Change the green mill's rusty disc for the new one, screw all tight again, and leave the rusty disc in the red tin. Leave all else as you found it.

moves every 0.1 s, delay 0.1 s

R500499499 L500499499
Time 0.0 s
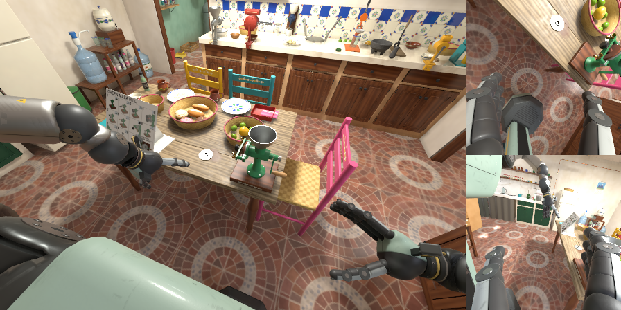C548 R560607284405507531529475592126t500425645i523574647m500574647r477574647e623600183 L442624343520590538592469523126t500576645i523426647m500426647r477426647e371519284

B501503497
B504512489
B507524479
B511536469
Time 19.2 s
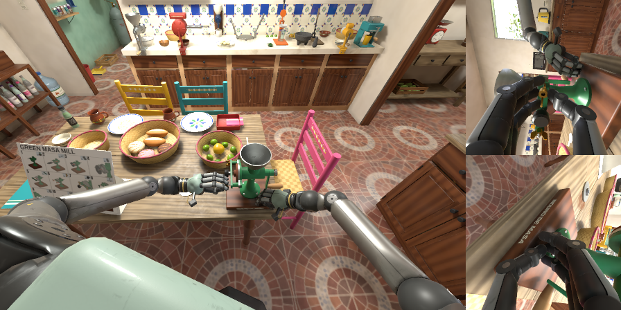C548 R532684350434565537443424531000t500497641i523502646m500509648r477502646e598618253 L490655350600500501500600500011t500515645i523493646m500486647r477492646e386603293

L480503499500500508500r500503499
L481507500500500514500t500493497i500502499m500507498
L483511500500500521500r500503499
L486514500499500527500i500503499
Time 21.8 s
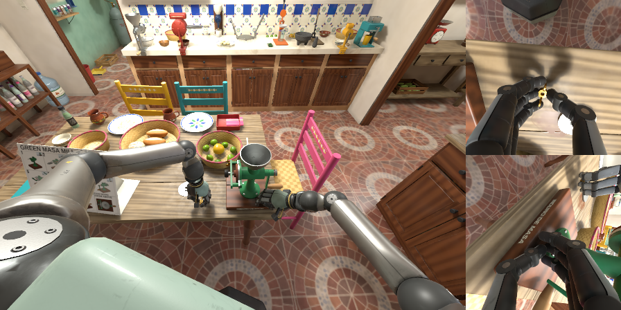C548 R532684350434565538443424531000t500496641i523502646m500509648r477502646e598618253 L463690352501600499400501498009t500513644i523495645m500486647r477494646e403591320

L500503501
L500504500
L500504499
Rm500496498 L501503499
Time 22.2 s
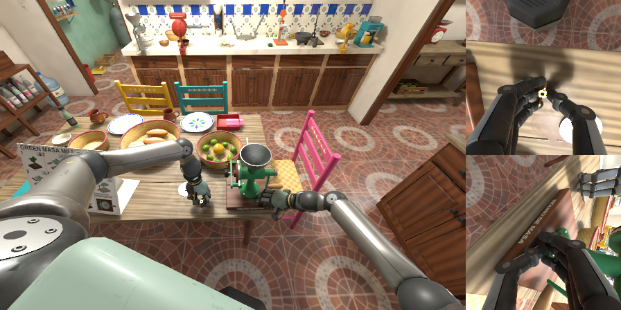C548 R532684350434565538443424531000t500496641i523502646m500509648r477502646e598618253 L463692352506599492400506498009t500513644i523495645m500486647r477494646e403592320

L500499499i500502499r500501500
hold
hold
hold
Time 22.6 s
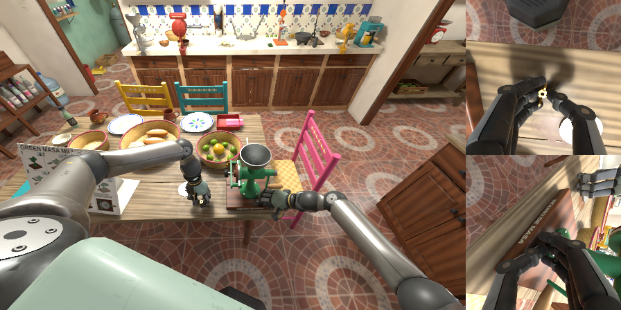C548 R532684350434565537443424531000t500496641i523502646m500509648r477502646e598618253 L463692352506599492400506498009t500513644i523495645m500486647r477494646e403592320

Lm500511495
hold
Lt500495498m500507497r500501500
Lt500499500i500501500m500502500r500501500
Lt500501500i500499500m500499500r500499500
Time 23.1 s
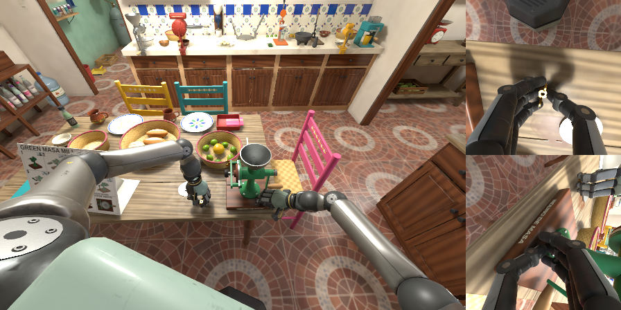C548 R532684350434565538443424531000t500496641i523502646m500509648r477502646e598618253 L463692352506599492400506498009t500514644i523495645m500486647r477494646e403592320

Lm500499500
Lt500501500i500498500m500499500r500498500
Li500498500m500499500r500498500
Lt500504500i500496500m500496500r500495500
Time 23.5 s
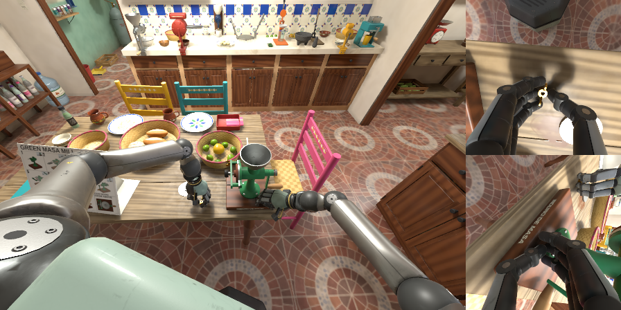C548 R532684350434565538443424531000t500496641i523502646m500509648r477502646e598618253 L463692352506599492400506498013t500515644i523494645m500485647r477493646e403592320

Lt500509500i500489501m500494500r500488501
Lt500511500i500488501m500495500
Lt500510500i500490501m500498499
Lt500508500r500496500
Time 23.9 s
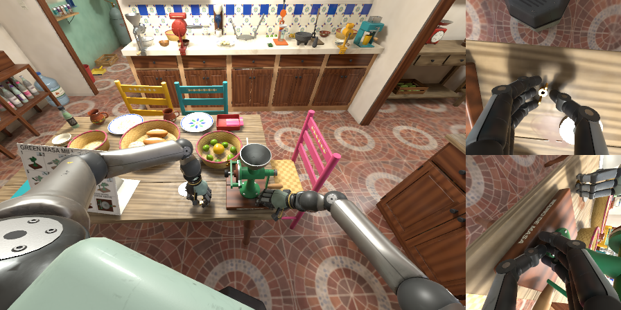C548 R532684350434565538443424531000t500496641i523502646m500509648r477502646e598618253 L463692352506599492400506498023t500521644i523486646m500480647r477484646e403592320

Rm500497498 Lt500506501m500501500
Rm500497498 Lt500498501
Rm500497499 Li500499500
hold
Lt500499500
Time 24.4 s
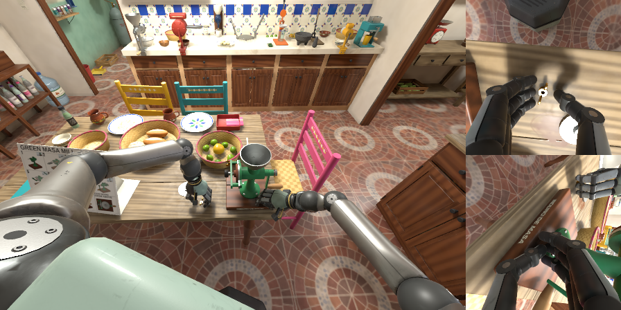C548 R532684350434565538443424531000t500496641i523502646m500509648r477502646e598618253 L463692352506599492400506498028t500526645i523481646m500480647r477480646e403592320

Lt500495498i500502499m500503499r500502499
Lt500491497i500505499m500505498r500505499
Lt500490497i500505499m500505498r500505499
Li500504499
Lt500503502i500496501m500496501r500496501
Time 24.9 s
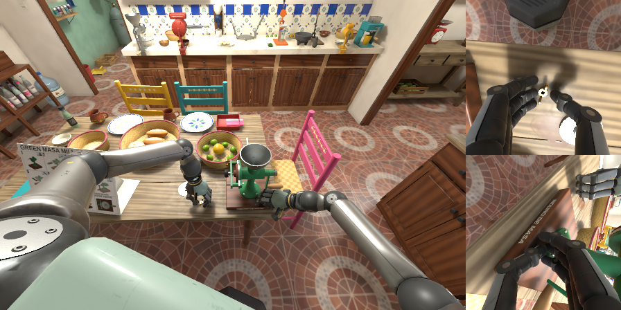C548 R532684350434565537443424531000t500496641i523502646m500509648r477502646e598618253 L463692352506599492400506498017t500519643i523484645m500484645r477484646e403592320

L501498499
L500494499
L500487500
L501479502500500497500
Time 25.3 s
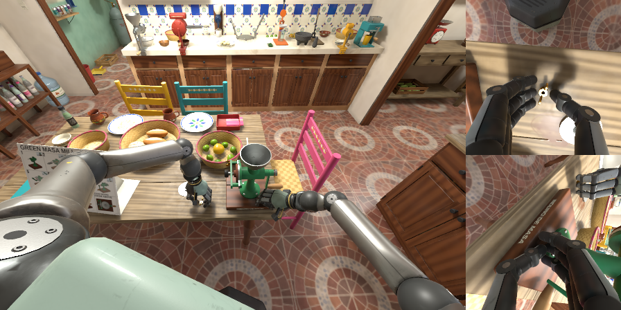C548 R532684350434565537443424531000t500496641i523502646m500509648r477502646e598618253 L463691352506599492400506498021t500520644i523481646m500481646r477481646e403591320

L504474505500499493500
L505473510500499486500
L508474514501499479500t500503500i500497500m500497500r500497500
L509475518501499473500t500505500i500496500m500496500r500496500
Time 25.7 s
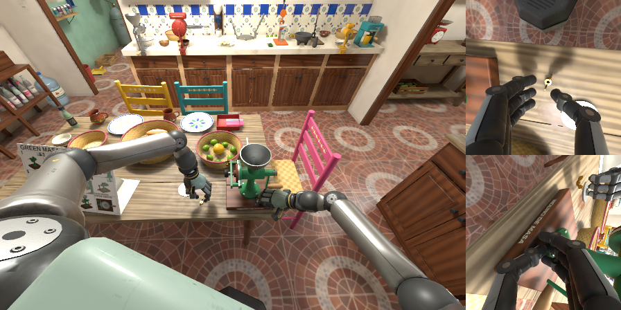C548 R532684350434565538443424531000t500497641i523502646m500509648r477502646e598618253 L464681355517598492402517497023t500521645i523480646m500480646r477480646e397587318

L511476522502499469500t500504500
L512477523502498468500
Rm500496498 L512478524502498468500
L512478524503498468500
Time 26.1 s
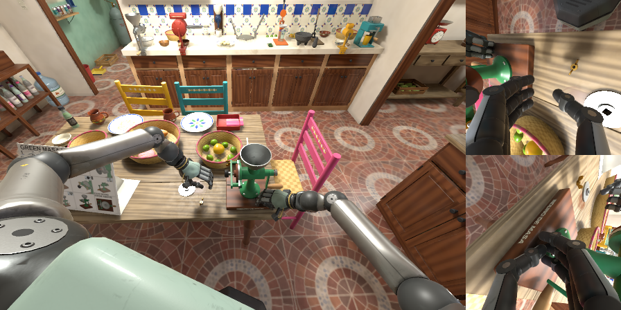C548 R532684350434565538443424531000t500496641i523502646m500509648r477502646e598618253 L470670363556583495417556496030t500525645i523476646m500477646r477476646e388584311

L513478523503498467500
Rm500496499 L513479522502499467500
L513480522502499468500
L515480522503498469500
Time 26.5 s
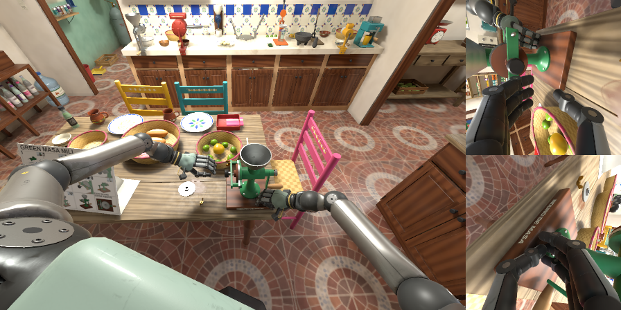C548 R532684350434565538443424531000t500496641i523502646m500509648r477502646e598618253 L475660374588547498452588497031t500525645i523476646m500476646r477476646e389589309

L516482520502498471500
L518486515501499477500
L521489511501499484500
L522493506501499491500
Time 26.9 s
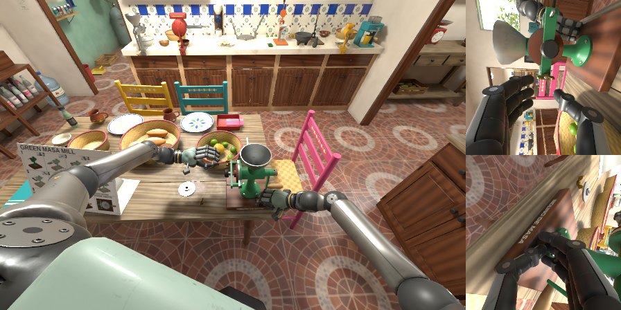C548 R532684350434565537443424531000t500496641i523502646m500509648r477502646e598618253 L482651382600509501491600499031t500525645i523476646m500476646r477476646e400598313

L519497502501499496500
L515499499
L509500499
hold
